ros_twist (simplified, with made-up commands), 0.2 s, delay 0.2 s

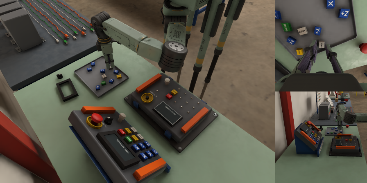R 583 -133 47, 0 0 -100, -45 -89 0, 27. Base. Camera 962 545 716, -41 -49 -77, -74 67 -3

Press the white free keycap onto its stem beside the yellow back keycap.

twist: {linear: {x: 0.000, y: 0.003, z: -0.037}, angular: {x: 0.00, y: 0.00, z: 0.00}}
gripper: {position: 0.027}
cmd_vel: {linear: {x: 0.000, y: 0.000}, angular: {z: 0.00}}
